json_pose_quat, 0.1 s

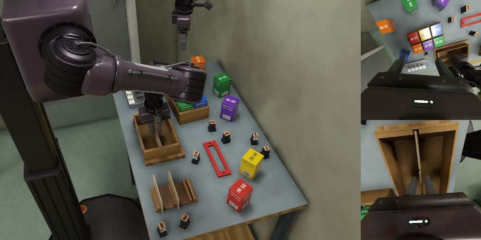R 306 58 871, 0 0 -100, -100 -1 0, 22. L 477 253 1132, 0 -1 -100, -35 -94 1, 80. Base. Camera 120 -866 1867, 21 68 -71, 96 -29 1
{"right": {"position": [0.306, 0.058, 0.871], "rotation": [0.001, -0.710, 0.704, 0.000], "gripper": 0.022}, "left": {"position": [0.477, 0.253, 1.132], "rotation": [0.004, 0.984, -0.176, 0.001], "gripper": 0.080}, "base": [0.000, 0.000, 0.000]}

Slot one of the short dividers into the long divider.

{"right": {"position": [0.305, 0.058, 0.875], "rotation": [0.002, -0.710, 0.704, 0.001]}}
